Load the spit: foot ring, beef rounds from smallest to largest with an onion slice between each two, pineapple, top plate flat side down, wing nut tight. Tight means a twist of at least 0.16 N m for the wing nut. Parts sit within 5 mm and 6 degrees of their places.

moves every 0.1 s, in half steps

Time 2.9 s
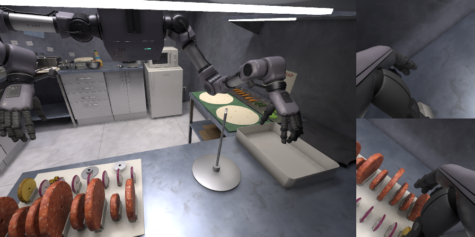C530 R386575365500600500528500404096t515488623i526605624m505606625r484606622l460602603e314499429 L587583374500600500472500596096t515512623i526395624m505394625r484394622l460398603e550570462

hold
B497502504
B489509514
B478518528
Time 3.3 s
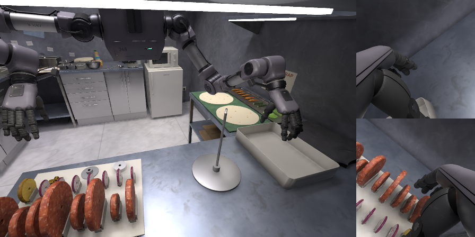C530 R390575366500600500530500405096t515488623i526605624m505606625r484606622l460602603e316499429 L591583380500600500470500595096t515512623i526395624m505394625r484394622l460398603e551570466

B468526541
B459532552
B453536559
B449538563
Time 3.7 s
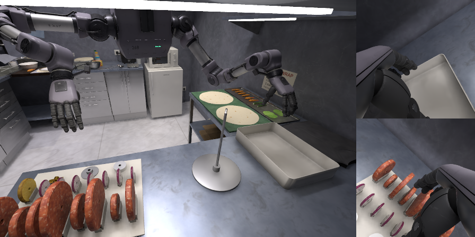C530 R417575381500600500544500410096t515488623i526605624m505606625r484606622l460602603e333499430 L614583425500600500456500590096t515512623i526395624m505394625r484394622l460398603e560570500

B449538564
B451536562
B457532555
B465527545
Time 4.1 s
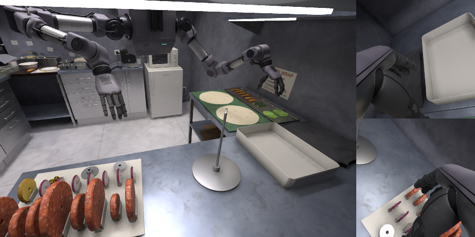C530 R444576401500600500559500419096t515488623i526605624m505606625r484606622l460602603e353499435 L630583479500600500441500581096t515512623i526395624m505394625r484394622l460398603e564570545

B475519532
B486511518
hold
hold
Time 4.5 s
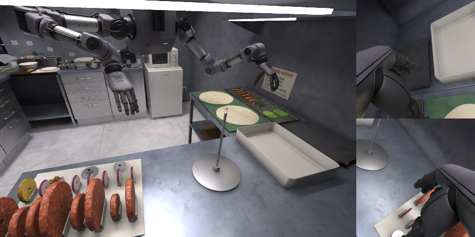C530 R450575407500600500563500422096t515488623i526605624m505606625r484606622l460602603e359499438 L633583493500600500437500578096t515512623i526395624m505394625r484394622l460398603e563570561

hold
hold
hold
hold
hold
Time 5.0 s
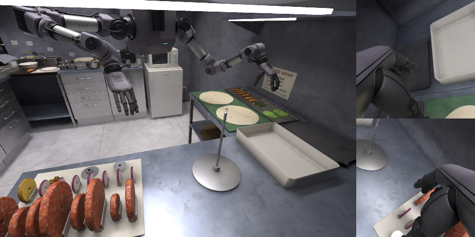C530 R450575407500600500563500422096t515488623i526605624m505606625r484606622l460602603e359499438 L633583493500600500437500578096t515512623i526395624m505394625r484394622l460398603e563570560

R500510500e500510500 L500510500e500510500
R500526500e500526500 L500526500e500526500
R500540500e497548500 L499542502e500540500
R500548500e495566504 L500548500e499546502
